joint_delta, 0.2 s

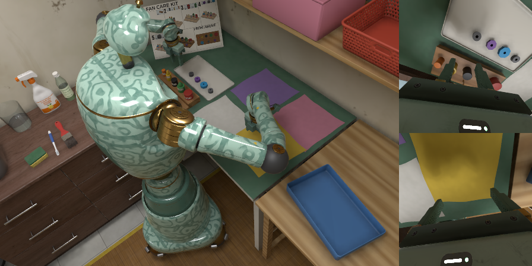R joints 66 54 -84 116 -143 98 -148, 390 -242 122, 0 0 -100, 0 -100 0, 110. L joints 77 72 -94 105 -125 84 -156, 408 399 133, 0 0 -100, 24 -97 0, 46. Torso joints 380. Base. Camera -168 -846 1237, 27 56 -79, 79 -59 -14

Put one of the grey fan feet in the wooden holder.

L509430508414505516495500 B500500500
